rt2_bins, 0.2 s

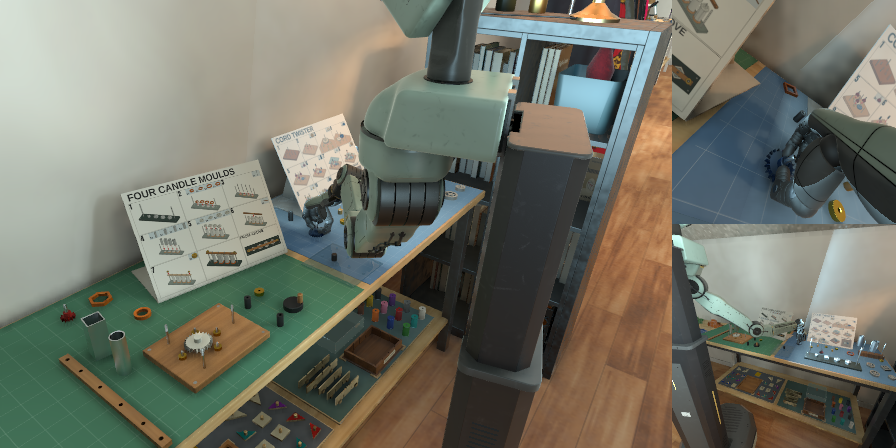R 482 -621 9, 0 0 -100, 92 -40 0, 5, tips 22 38 128, 24 71 130, 8 52 88, -13 49 78. Base. Camera -70 723 821, 30 -83 -47, -93 -35 3

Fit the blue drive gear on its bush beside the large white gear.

0 128 128 128 128 128 128 255 128 130 128 128 127 128 128 128 127 128 128 127 128 128 128
